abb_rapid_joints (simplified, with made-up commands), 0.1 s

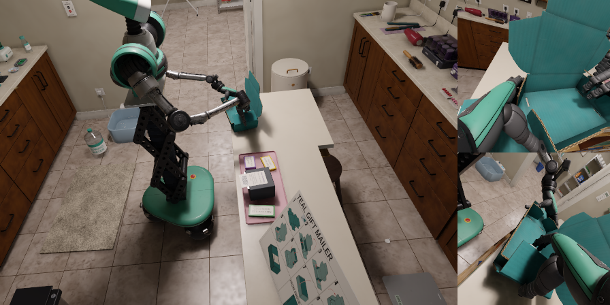R joints 32 28 -37 81 72 -76 -77, 471 -107 948, 15 0 -99, -15 99 -2, 84, tips 15 -4 124, 24 96 125, 6 95 125, -10 40 64, -22 40 56. L joints -9 16 -14 99 44 -33 26, 438 77 903, 13 -75 -65, -98 -18 2, 96, tips 14 32 110, 20 -128 108, 4 -125 112, -11 -122 111, -27 -116 93. Torso joints 432. Base. Camera 409 -1493 2007, -2 73 -68, 100 -5 -8
T_ROB_R: MoveAbsJ [32.5,28.2,-37.5,81.3,72.4,-75.8,-77.2], v10, fine, tool0;
T_ROB_R: g_MoveTo 84.4;
T_ROB_R: Set_thumb [14.9,-3.8,124.0];
T_ROB_R: Set_index [23.8,95.7,125.4];
T_ROB_R: Set_middle [6.2,95.4,125.3];
T_ROB_R: Set_ring [-9.6,40.1,64.5];
T_ROB_R: Set_little [-21.8,39.7,56.3];
T_ROB_L: MoveAbsJ [-8.9,15.9,-13.9,98.6,44.0,-33.4,26.4], v10, fine, tool0;
T_ROB_L: g_MoveTo 96.0;
T_ROB_L: Set_thumb [14.2,31.9,110.2];
T_ROB_L: Set_index [20.2,-128.3,108.2];
T_ROB_L: Set_middle [3.7,-124.6,112.1];
T_ROB_L: Set_ring [-11.5,-122.2,111.1];
T_ROB_L: Set_little [-27.0,-116.1,93.1];
Set_torso [431.6];
Set_base [0.0,0.0,0.0];

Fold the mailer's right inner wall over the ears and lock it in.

T_ROB_R: MoveAbsJ [34.5,29.6,-35.4,83.2,75.8,-80.5,-74.6], v200, fine, tool0;
T_ROB_R: Set_thumb [15.0,-3.3,124.2];
T_ROB_R: Set_index [23.7,95.4,125.3];
T_ROB_R: Set_middle [6.1,95.2,125.2];
T_ROB_R: Set_ring [-9.7,40.2,64.7];
T_ROB_R: Set_little [-21.4,39.6,57.5];
T_ROB_L: MoveAbsJ [-8.1,15.9,-14.3,97.2,45.2,-34.1,26.3], v60, fine, tool0;
T_ROB_L: Set_thumb [14.5,29.8,111.5];
T_ROB_L: Set_index [20.8,-126.0,110.2];
T_ROB_L: Set_middle [3.7,-124.9,111.7];
T_ROB_L: Set_ring [-13.4,-120.1,112.3];
T_ROB_L: Set_little [-28.2,-116.5,92.3];
